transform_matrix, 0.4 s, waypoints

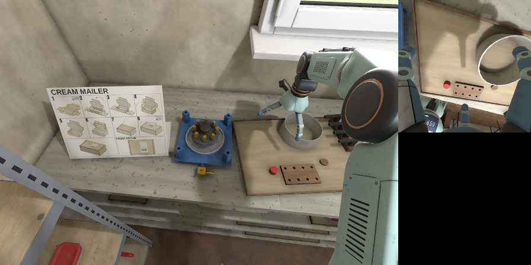R 611 79 963, 0 0 -100, 11 -99 0, 142, tips 0 -96 138, 83 48 138, -83 48 138. Base. Camera 39 234 1545, 56 20 -81, 33 -94 0
matrix: 0.994 0.107 0.004 0.611 0.107 -0.994 -0.001 0.079 0.004 0.001 -1.000 0.963; gripper: 0.142; thumb: 0.000 -0.096 0.138; index: 0.083 0.048 0.138; middle: -0.083 0.048 0.138
base: 0.000 0.000 0.000

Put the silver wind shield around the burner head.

matrix: 0.994 0.107 0.002 0.672 0.107 -0.994 -0.001 -0.025 0.002 0.002 -1.000 0.932
